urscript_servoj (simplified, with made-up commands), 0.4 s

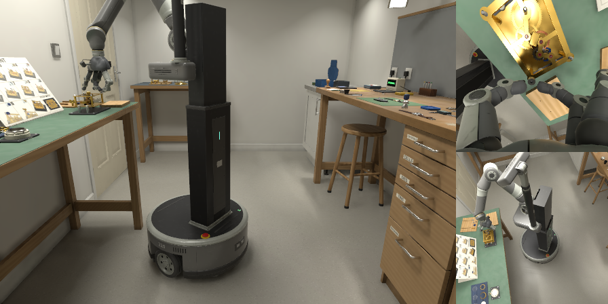R joints -7 27 35 126 -40 40 55, 399 266 977, 2 0 -100, 100 -2 2, 18, tips 0 -22 157, 30 121 160, 0 19 160, -30 120 161. Torso joints 842. Base. Camera -1026 1202 1130, 53 -79 -30, -83 -56 0
servoj([-0.1262, 0.4764, 0.6171, 2.1932, -0.6963, 0.6918, 0.9620])
rq_move(225)
set_thumb([0.000, -0.022, 0.157])
set_index([0.030, 0.121, 0.160])
set_middle([0.000, 0.019, 0.160])
set_ring([-0.030, 0.120, 0.161])
set_torso([0.842])
set_base([0.000, 0.000, 0.0000])

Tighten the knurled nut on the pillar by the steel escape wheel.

servoj([-0.1389, 0.5219, 0.6128, 2.1292, -0.6920, 0.7309, 0.9307])
rq_move(226)
set_index([0.030, 0.123, 0.158])
set_ring([-0.030, 0.124, 0.157])
